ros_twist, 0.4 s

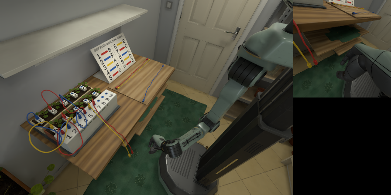R 355 260 695, 24 25 -94, 48 -87 -10, 14, tips 19 33 149, 20 80 150, 8 52 90, -13 49 79. Base. Camera 254 674 1613, 27 -64 -72, -88 -47 9

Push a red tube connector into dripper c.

twist: {linear: {x: 0.036, y: 0.020, z: -0.016}, angular: {x: -0.02, y: -0.03, z: 0.02}}
gripper: {position: 0.014}
thumb: {thumb_x: 0.000, thumb_y: 0.000, thumb_z: 0.000}
index: {index_x: 0.000, index_y: 0.000, index_z: 0.000}
middle: {middle_x: 0.000, middle_y: 0.000, middle_z: 0.000}
ring: {ring_x: 0.000, ring_y: 0.000, ring_z: 0.000}
cmd_vel: {linear: {x: 0.000, y: 0.000}, angular: {z: 0.000}}
